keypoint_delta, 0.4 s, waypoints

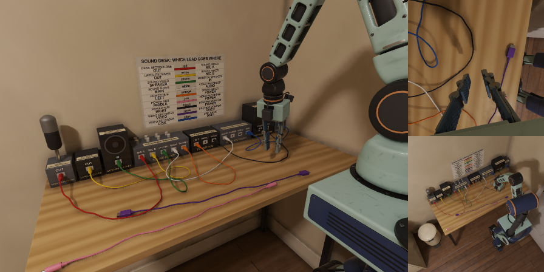R 250 343 764, 11 98 13, 74 1 -67, 30. Base. Camera 437, -1 36 93, 100 2 0

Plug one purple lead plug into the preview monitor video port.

R605504456532500496492500469 B500500500
